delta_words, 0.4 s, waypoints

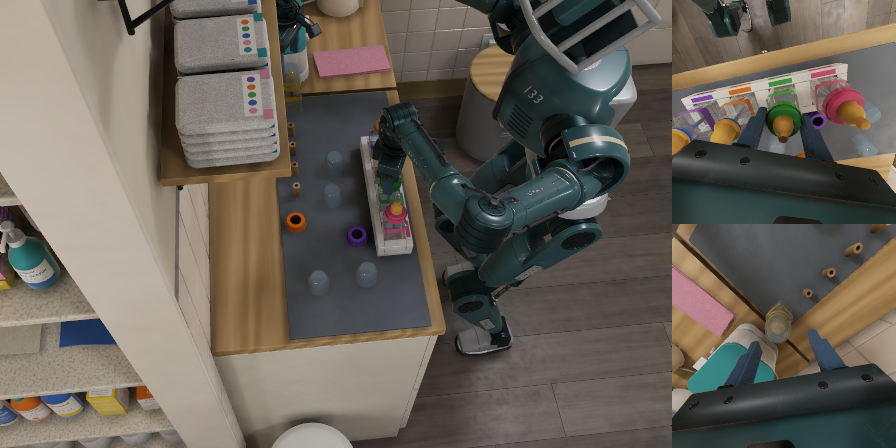R -100 1205 1199, 0 100 0, -40 0 -91, 66. L 140 1273 894, 0 100 -1, -32 -1 -95, 47. Base. Camera 2290, 1 85 52, 100 -1 0

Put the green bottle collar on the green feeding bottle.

R right 0 L down 2 cw 49 tipright 1 close 8 B500500500
